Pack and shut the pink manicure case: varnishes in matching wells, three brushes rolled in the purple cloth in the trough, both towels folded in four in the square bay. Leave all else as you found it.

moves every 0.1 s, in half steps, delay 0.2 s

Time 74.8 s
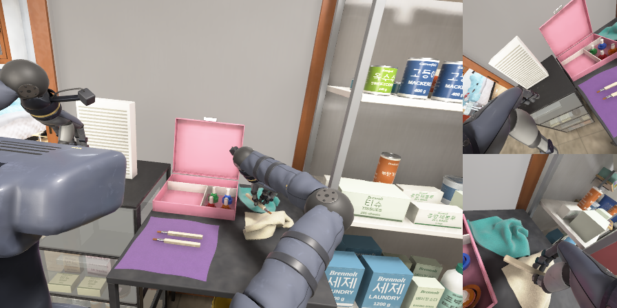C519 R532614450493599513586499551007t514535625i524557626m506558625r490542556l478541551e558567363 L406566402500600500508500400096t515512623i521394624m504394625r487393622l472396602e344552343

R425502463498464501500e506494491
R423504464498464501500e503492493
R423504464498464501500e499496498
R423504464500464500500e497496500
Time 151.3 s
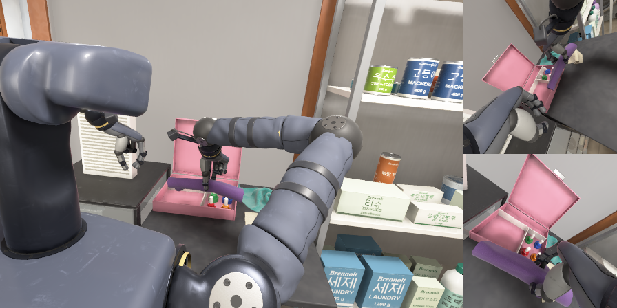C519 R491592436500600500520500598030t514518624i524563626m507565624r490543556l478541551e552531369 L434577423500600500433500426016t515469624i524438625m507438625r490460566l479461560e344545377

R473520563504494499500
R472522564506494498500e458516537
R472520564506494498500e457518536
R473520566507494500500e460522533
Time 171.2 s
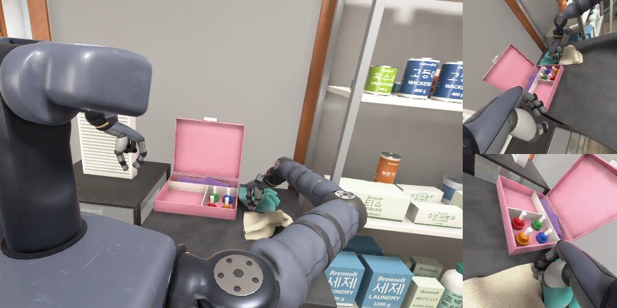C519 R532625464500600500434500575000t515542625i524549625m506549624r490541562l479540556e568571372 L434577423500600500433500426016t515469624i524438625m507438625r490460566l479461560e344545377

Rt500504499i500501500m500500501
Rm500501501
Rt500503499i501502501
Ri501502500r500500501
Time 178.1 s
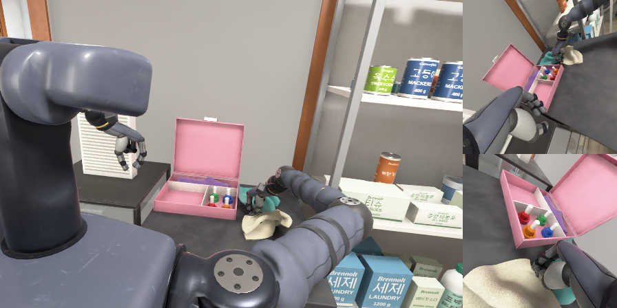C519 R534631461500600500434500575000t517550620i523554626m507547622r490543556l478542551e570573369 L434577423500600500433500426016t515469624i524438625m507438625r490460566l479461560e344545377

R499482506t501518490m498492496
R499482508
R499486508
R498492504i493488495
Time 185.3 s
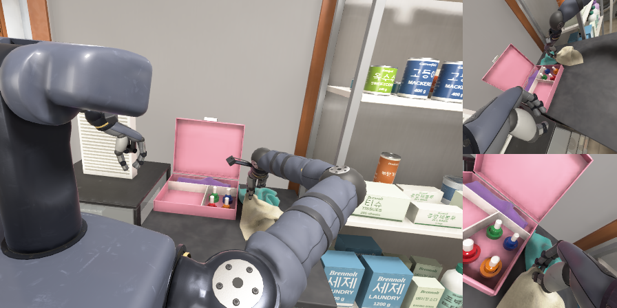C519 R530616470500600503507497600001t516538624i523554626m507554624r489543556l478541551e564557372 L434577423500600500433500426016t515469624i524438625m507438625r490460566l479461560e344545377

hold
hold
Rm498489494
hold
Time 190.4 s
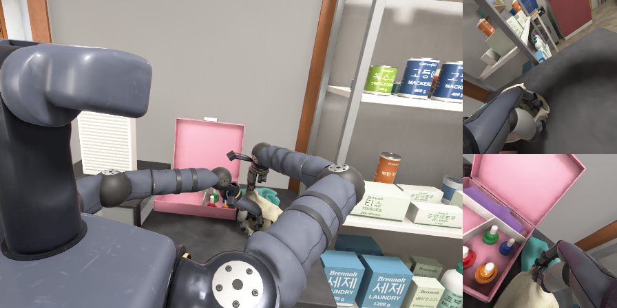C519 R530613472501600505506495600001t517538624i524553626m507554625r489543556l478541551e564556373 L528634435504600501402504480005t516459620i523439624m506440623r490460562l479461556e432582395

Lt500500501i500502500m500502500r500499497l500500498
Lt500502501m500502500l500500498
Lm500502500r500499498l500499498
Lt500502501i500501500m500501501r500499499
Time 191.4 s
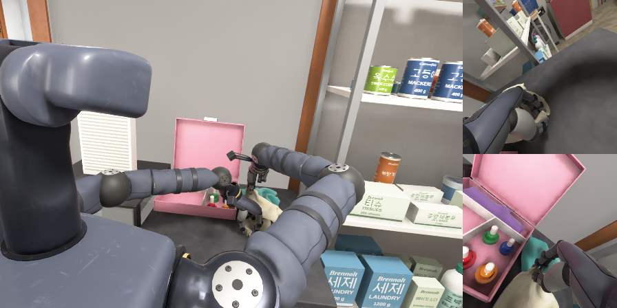C519 R530613472501600505506495600001t517538624i524553626m507554625r489543556l478541551e564556373 L528633435504600501402504480011t515466623i523440625m506440625r490459560l478460555e432582395

Lt501490497i500505498m500505498r500500501l501500501
Lt502482494i499508497m500508497r500499498l500499499
Lt502481493i499510497m500509496l500500498
Lr500500497l500500498
Lr500499497l500499498
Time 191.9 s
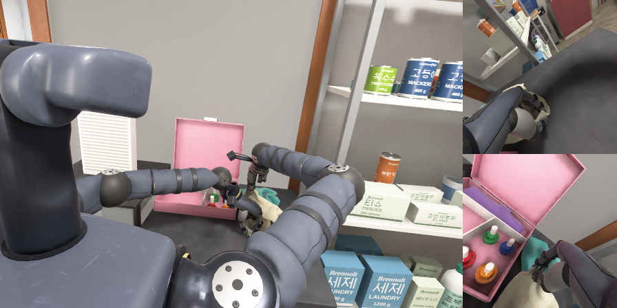C519 R530613472501600505506495600001t517538624i524553626m507554625r489543556l478541551e564556373 L528633435504600501402504480004t515461622i523442624m506443624r490459561l479460555e432582395

Li498509497m499508497l501499498
Lt502483494r500499497l500499498
Lt503483493i498510496r500499498l500499498
L497498500t503483493m500509496
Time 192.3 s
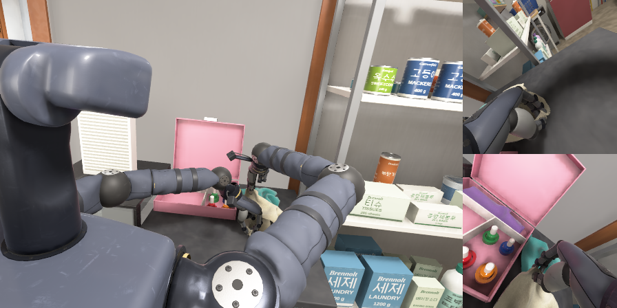C519 R530613472501600505506495600001t517538624i524553626m507554625r489543556l478541551e564556373 L528633435504600501402504480002t515460623i523443625m506443624r490458558l479459552e432582395

L497482500t503483493
L500464500
L502452499e501466502
L500450497i498510497
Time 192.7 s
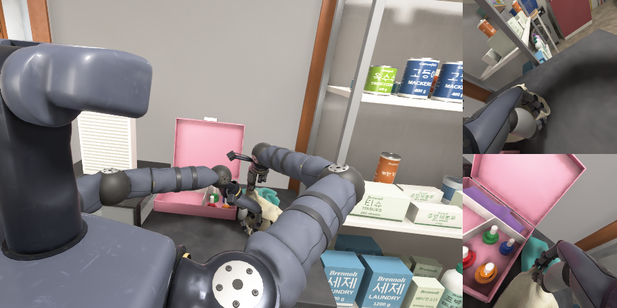C519 R530613472501600505506495600001t517538624i524553626m507554625r489543556l478541551e564556373 L527630435503600501402503480002t515460623i523443625m506444624r490457556l478458551e431580396

L499452498
L500462500
L500480500t503482493m499509496
Li499510496
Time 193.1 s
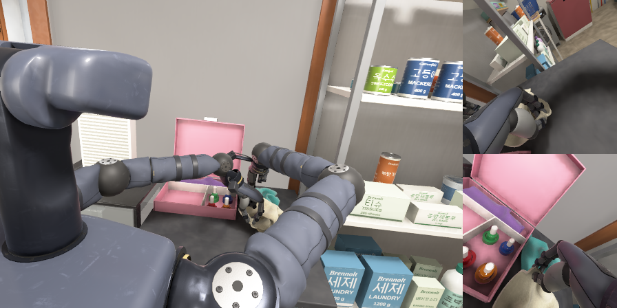C519 R530613472501600505506495600001t517538624i524553626m507554625r489543556l478541551e564557373 L528620435503600501402503480002t515460623i523443625m506444624r490457556l478458551e431573396

hold
Lm500510496
hold
Li497510496
Lt503481492
R499486496 L499484496
R500470490e506482491 L498462490i498511496
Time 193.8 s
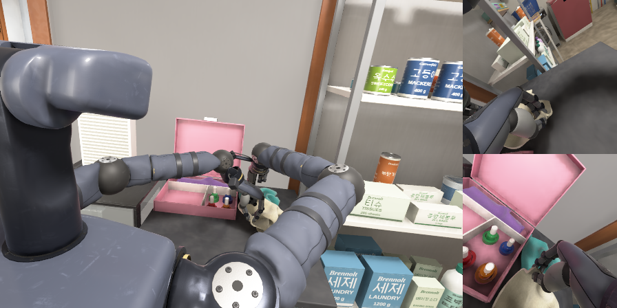C519 R530613472501600505506495600001t517538624i524553626m507554625r489543556l478541551e564557373 L528619435503600501402503480001t515460623i524444625m507444625r490457556l478458551e431573396

R500454486e506474488 L497440482
R498446484e505474487 L498430480
R496444481 L497428478
R496442481 L496428473
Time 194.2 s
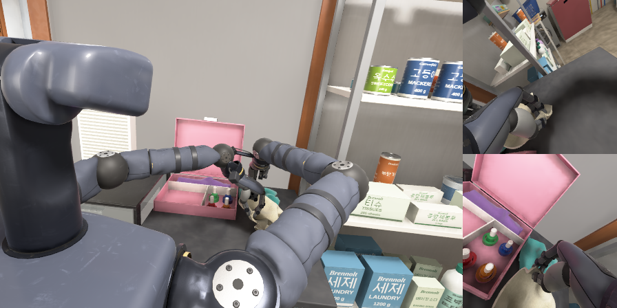C519 R530606469501600505506495600001t517538624i524553626m507554625r489543556l478541551e565552370 L527610432503600501402504480001t515460623i523444625m507444625r490457556l478458551e430566396

R490446473 L490434465
R482450461 L483442455m499510495
R478454455 L478448447
R475456451 L475454444e461460503
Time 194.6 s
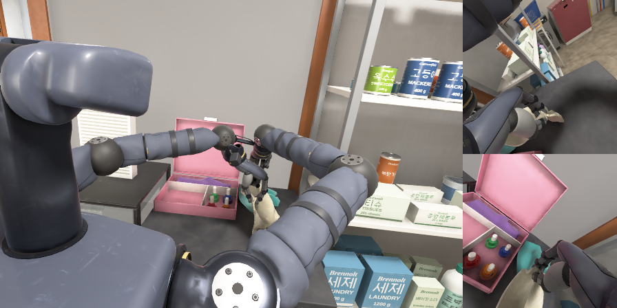C519 R529594464501600505506495600001t517538624i524553626m507554625r489543556l478541551e567548366 L526596426503600501402503480001t515460623i523444625m507444625r490457556l478458551e425558397

R475456451 L477456443e460458499
R477458450e508472473 L477456443
R476458448 L476456441e467452491
R474458450 L474456442e468444486
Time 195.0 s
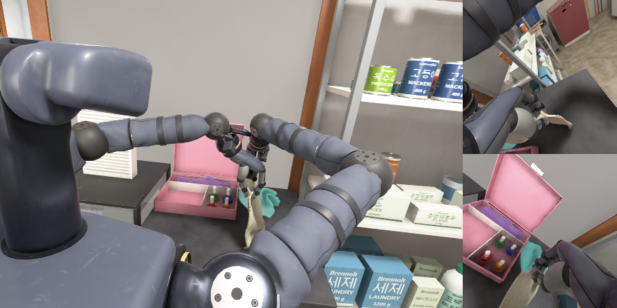C519 R524585454501600505507494600001t517538624i524553626m507554625r489543556l478541551e569543360 L521585413504600501402504480001t515460623i523444625m507444625r490457556l478458551e417549397

R477460453 L476458448e471452486
R480466461 L479464453e478466489
R487478475 L488478469
L496490488
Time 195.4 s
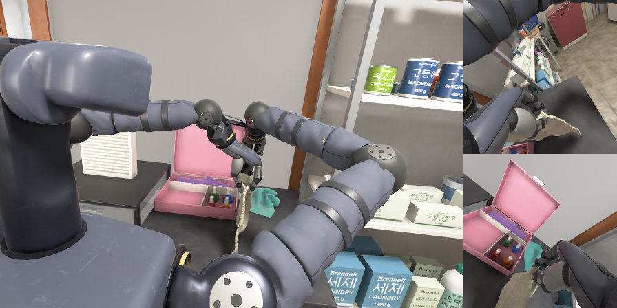C519 R519576443501600505507495600001t517538624i524553626m507554625r489543556l478541551e570538356 L516576402504600501402504480001t515460623i523444625m507444625r490457556l478458551e410539394

hold
hold
hold
hold
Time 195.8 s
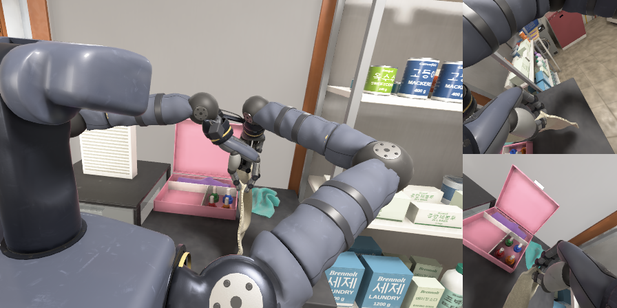C519 R517574441501600505507495600001t517538624i524553626m507554625r489543556l478541551e570538355 L515574399503600501402503480001t515460623i523444625m507444625r490457556l478458551e410538394

hold
hold
hold
hold
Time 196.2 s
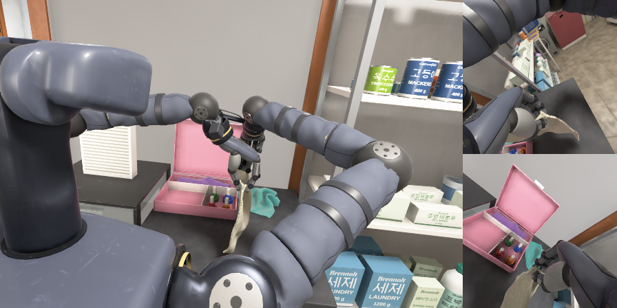C519 R517574441501600505506495600001t517538624i524553626m507554625r489543556l478541551e570538355 L515574399503600501402503480001t515460623i523444625m507444625r490457556l478458551e410538394

hold
hold
hold
hold
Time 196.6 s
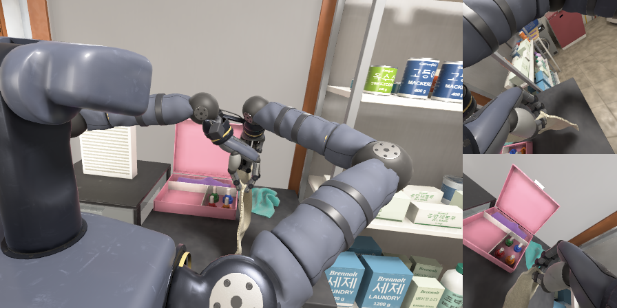C519 R517574441501600505506495600001t517538624i524553626m507554625r489543556l478541551e570538355 L515574399503600501402503480001t515460623i523444625m507444625r490457556l478458551e410538394

hold
hold
hold
hold
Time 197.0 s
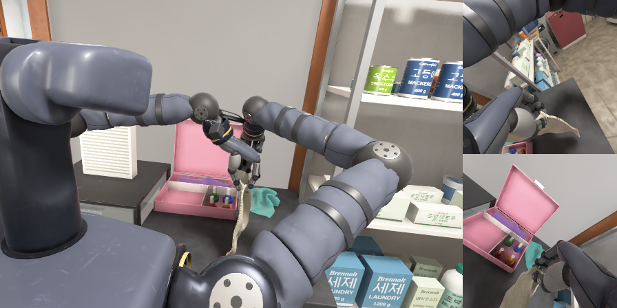C519 R517574441501600505506495600001t517538624i524553626m507554625r489543556l478541551e570538355 L515574399503600501402503480001t515460623i523444625m507444625r490457556l478458551e410538394

hold
hold
hold
hold
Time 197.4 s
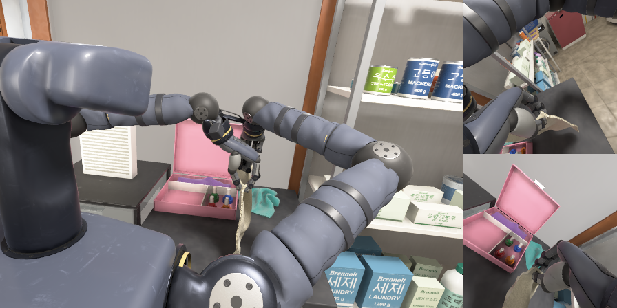C519 R517574441501600505506495600001t517538624i524553626m507554625r489543556l478541551e570538355 L515574399503600501402503480001t515460623i523444625m507444625r490457556l478458551e410538394

hold
hold
hold
hold
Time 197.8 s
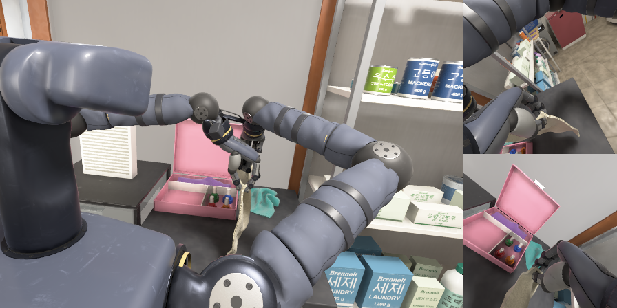C519 R517574441501600505506495600001t517538624i524553626m507554625r489543556l478541551e570538355 L515574399503600501402503480001t515460623i523444625m507444625r490457556l478458551e410538394

hold
hold
hold
R478502501 L479502498
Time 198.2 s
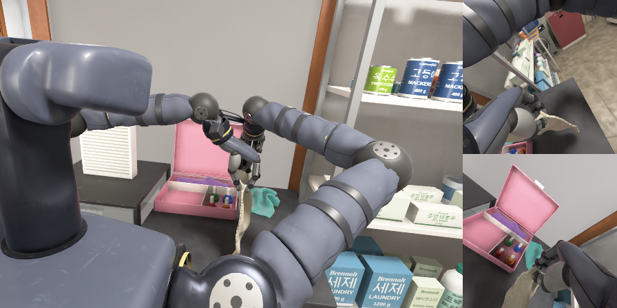C519 R517574441501600505506495600001t517538624i524553626m507554625r489543556l478541551e570538355 L515574399503600501402503480001t515460623i523444625m507444625r490457556l478458551e410538394

R458504503 L458504496
R445504505 L443506496
R442506504 L441506495
R445506505 L445506495e442500501
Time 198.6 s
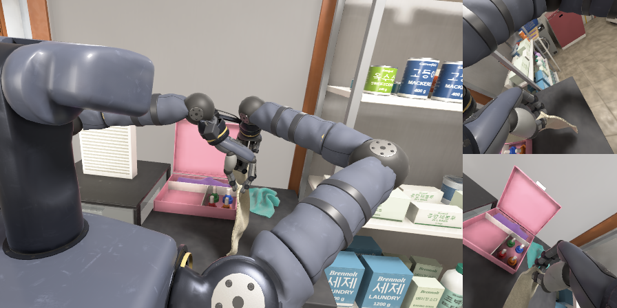C519 R512575442501600505506495600001t517538624i524553626m507554625r489543556l478541551e567536359 L509575398503600501402503480001t515460623i523444625m507444625r490457556l478458551e402538395

R447506505 L447506494e444498498
R451510503 L449510494e448504500
R458518503 L458516496e457510501
R477526502 L477526499e475510503
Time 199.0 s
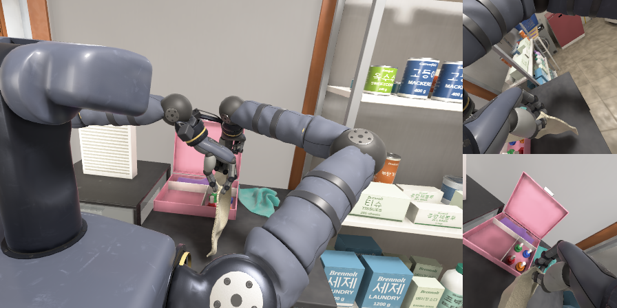C519 R500576443501600505506495600001t517538624i524553626m507554625r489543556l478541551e560534365 L497576397504600501402504480001t515460623i523444625m506444625r490457556l478458551e390539395

R498532501 L499532498
R516532501501500502500 L515534497
R523532498 L524532495
R529530496 L529530496
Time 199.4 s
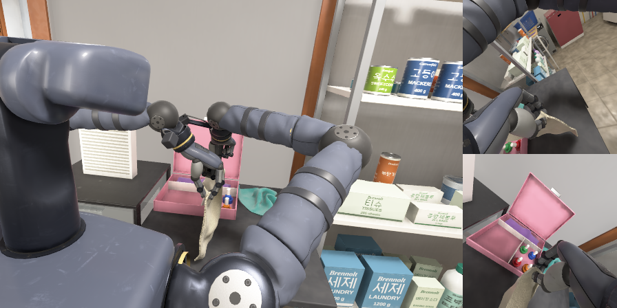C519 R496582443501600505506495600001t517538624i524553626m507554625r489543556l478541551e560536366 L493582397503600501402504480001t515460623i523444625m506444625r490457556l478458551e388541396

R535528497 L533528499
R538528498e523514484 L537526496
R538528498 L538526498
R535526497 L537528496
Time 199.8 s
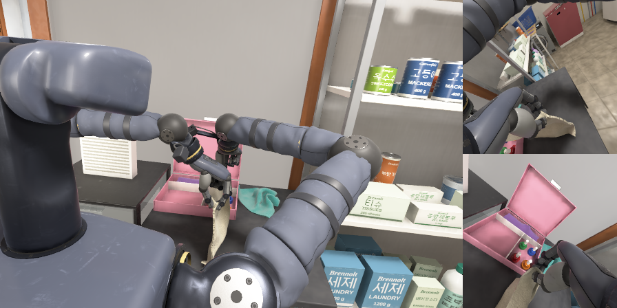C519 R503589443500600505507495600001t517538624i524553626m507554625r489543556l478541551e565540364 L500589397503600501402503480001t515460623i523444625m506444625r490457556l478458551e395543397

R535526497 L535528497e533506501
R533528499 L534528496e532506500
R535530497 L534528496e534508500
R535530497 L534530496
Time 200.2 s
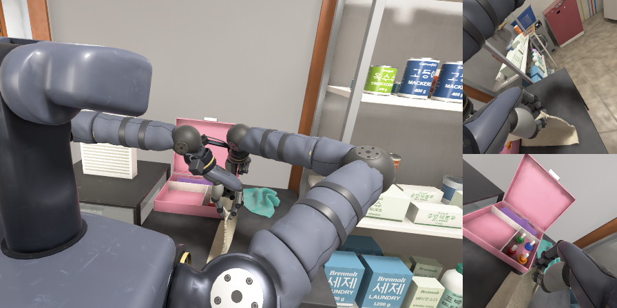C519 R511595442500600505507495600001t517538624i524553626m507554625r489543556l478541551e570544360 L508595396503600500402503480001t515460623i523444625m506444625r490457556l478458551e403545398

R533528499 L533528499e533528506
R533530499 L532530497e530540508
R532530497 L532530497
R532530497 L534528496
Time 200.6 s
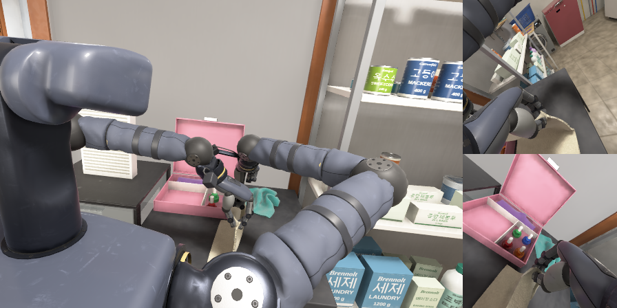C519 R518601442500600505506495600001t517538624i524553626m507554625r489543556l478541551e574548357 L515601396503600500402503480001t515460623i523444625m506444625r490457556l478458551e411551399

R535528497 L535528497
R533528499 L534528496e532532500
R530526498 L529526496e530540501
R519516499 L516516498e516530501
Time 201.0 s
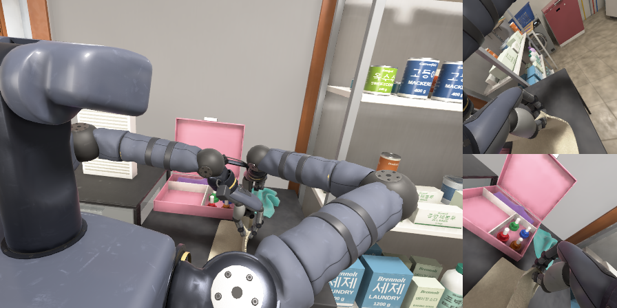C519 R525608441500600505506495600001t517538624i524553626m507554625r489543556l478541551e578553353 L522608395503600501402503480001t515460623i523444625m506444625r490457556l478458551e418557398

L504504499e501514502
Le496500501
R497498500
hold
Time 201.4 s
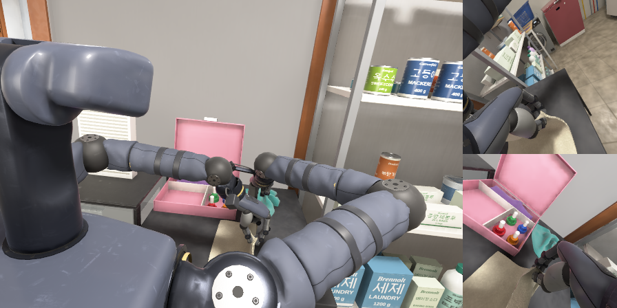C519 R529611441500600505506495600001t517538624i524553626m507554625r489543556l478541551e579554352 L526611395503600501402503480001t515460623i523444625m506444625r490457556l478458551e420560399

hold
R483504504 L484504499
R467508506 L467508499
R456510507e479490529 L457510501
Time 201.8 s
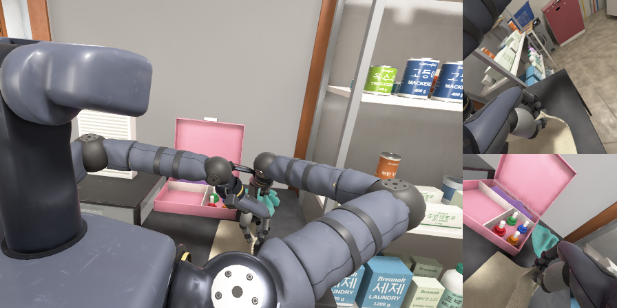C519 R528611441500600505507495600001t517538624i524553626m507554625r489543556l478541551e579554353 L525611395503600501402503480001t515460623i523444625m506444625r490457556l478458551e419560399

R456512507e476490532 L455512502
R460516509e477494531 L458516500
R464522508e477500531 L462522498
R467526509e479502529 L464526498
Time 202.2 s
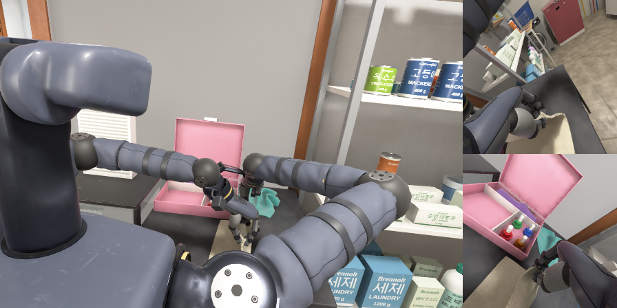C519 R519613442500600505506495600001t517538624i524553626m507553625r489543556l478541551e574552359 L516613395503600501402504480001t515460623i523444625m506444625r490457556l478458551e410561401

R467528509 L466530497
R467530509 L466530497
R470530509 L468530496
R475530510t502526489 L473530497
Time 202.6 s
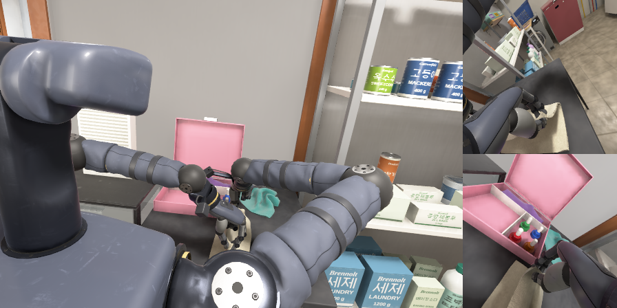C519 R512619444500600505506495600001t517537624i524553626m507553625r489543556l478541551e570553366 L509619395503600501402504480001t515460623i523444625m506444625r490457556l478458551e403564402

R481530508i496486494 L479530495
R492528506 L491530494
R502526503 L501528494
R508522504i497485494 L507526493
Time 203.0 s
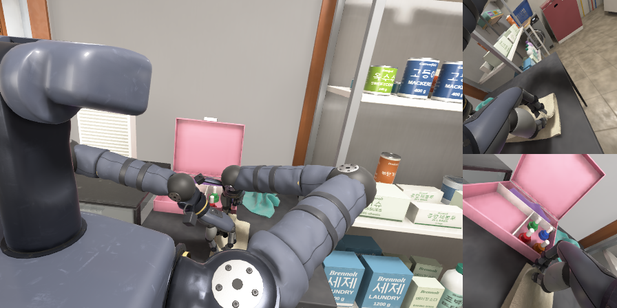C519 R507626445500600504506496600001t516537624i523553626m507552624r489543556l478541551e567556370 L503625396503600501402504480001t515460623i523445625m506444625r490457556l478458551e399567403

R508520504 L507522493
R505512504m498490495 L505514494e507502500
R503504505e498498501
hold
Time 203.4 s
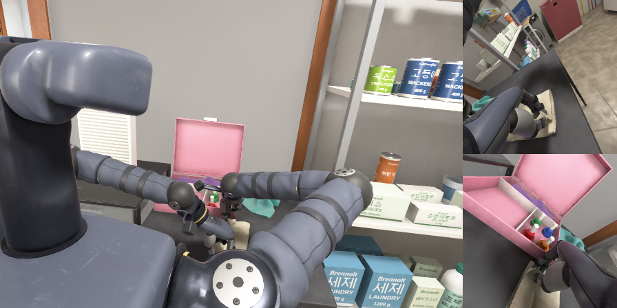C519 R507631445500600504506496600001t516536625i524552626m507552624r489543556l478541551e567558370 L504630395503600501402503480001t515460623i523445625m506444625r490457556l478458551e400570403

Rt502528488
hold
R505496504 L501500494
R510488500 L508490494
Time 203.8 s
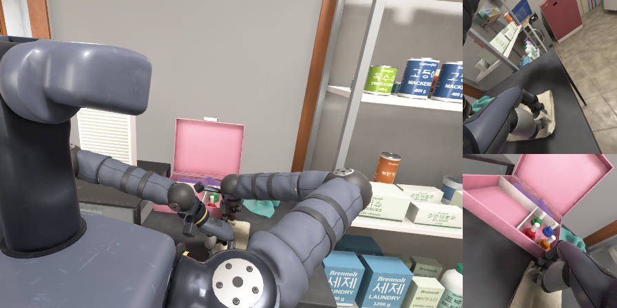C519 R507631445500600505506495600000t516536625i524552626m504551624r489543556l478541551e567558370 L504631396503600501402504480001t515460623i523445625m506444625r490457556l478458551e400569403

R516478498 L515480494
R519472496 L521474495
R519472496 L521474495
R519484496 L519486496
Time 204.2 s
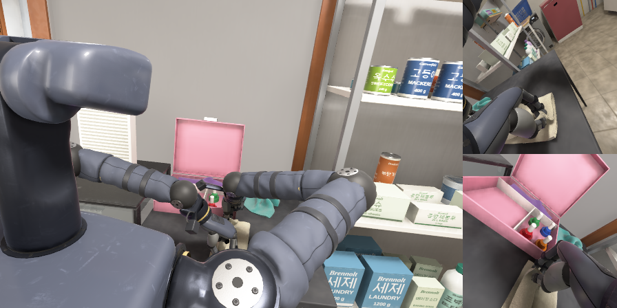C519 R510627444500600505506495600000t516536625i524552626m504551624r489543556l478541551e569556368 L507627395503600501402503480001t515460623i523445625m506444625r490457556l478458551e403568403

R518500497 L518500497
R512514499 L509512496
R504520499 L500518497
R498520501 L496520498
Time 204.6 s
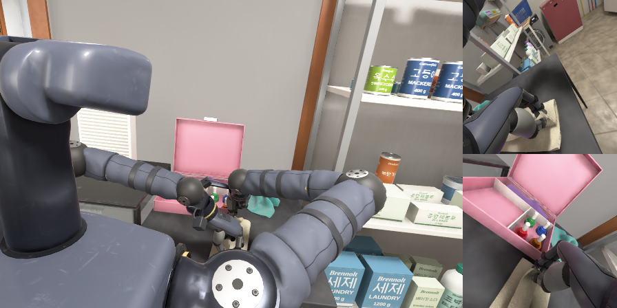C519 R513627443500600505506495600000t516536625i524552626m504551624r489543556l478541551e571557366 L510627395503600501402503480001t515460623i523445625m506444625r490457556l478458551e406568403

R497518502 L496518498
hold
R503504500
L500502497
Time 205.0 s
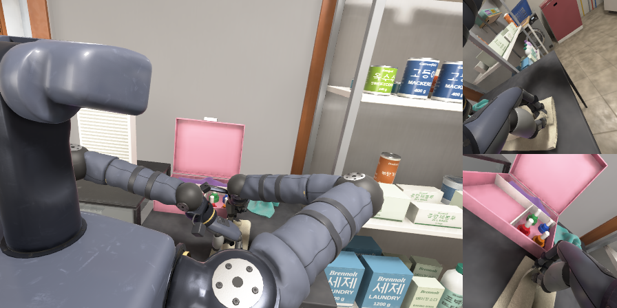C519 R512630443500600505506495600000t516536625i524552626m504551624r489543556l478541551e570559367 L509630395503600501402503480001t515460623i523445625m506444625r490457556l478458551e405570403

hold
R503498500 L500500497
R507482500e503484490 L508486497
R514466500 L515468497
R520454498 L520456498e517472496
